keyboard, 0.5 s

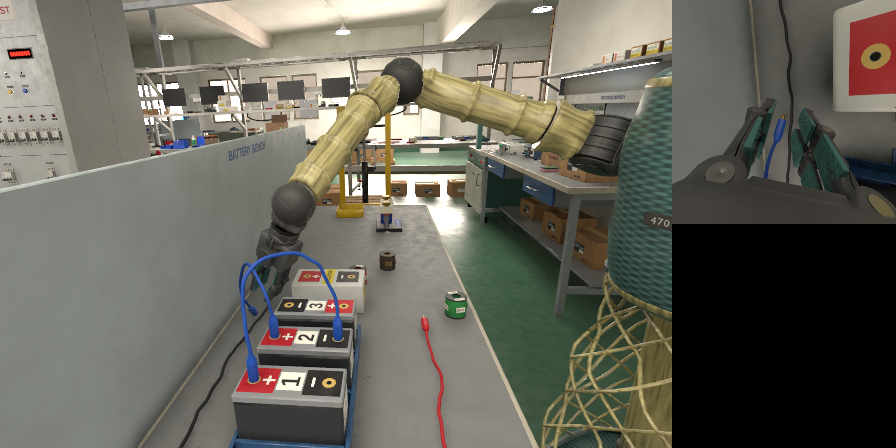R -176 380 772, -36 89 27, 78 45 -43, 32. Base. Camera 460, -1 29 96, 100 4 0

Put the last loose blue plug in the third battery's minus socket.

> a26 f33 s14 k4 q2 l1
